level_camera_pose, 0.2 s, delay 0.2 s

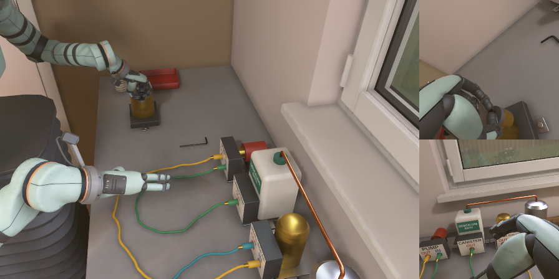R -128 505 503, 21 61 76, 97 -2 -25, 81, tips 13 -10 103, 18 89 104, 3 90 105. L -225 638 1002, -1 100 1, -83 0 -56, 0, tips 14 -31 90, 16 -48 92, 6 -37 54. Base. Camera 751, 1 63 78, 100 -1 0
R468626376521561576597498475081t500500500i500500500m500500500 L444659501499600501417500444000t500500500i500500500m500500500 B500500500

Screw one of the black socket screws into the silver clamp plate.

R468626376521562576597498475081 L444660500499600500406499535000t502487492i502514491m500500499
